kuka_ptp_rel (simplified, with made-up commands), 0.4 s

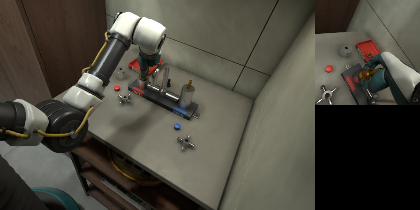R joints 38 14 85 28 -88 -21, 603 -284 79, 0 -1 -100, 92 40 -1, 25, tips 16 26 124, 24 67 125, 5 66 125, -10 42 57, -22 41 51. Torso joints 353. Base. Camera 73 -540 500, 68 23 -70, 43 -90 11

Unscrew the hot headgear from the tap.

PTP_REL {A1 12.28, A2 2.32, A3 -20.55, A4 16.11, A5 -10.59, A6 -36.38}
GRIP(9.9)
SET_thumb({thumb_x -1.1, thumb_y -14.3, thumb_z 5.9})
SET_index({index_x 1.4, index_y 6.7, index_z 2.2})
SET_middle({middle_x -0.5, middle_y 5.7, middle_z 2.5})
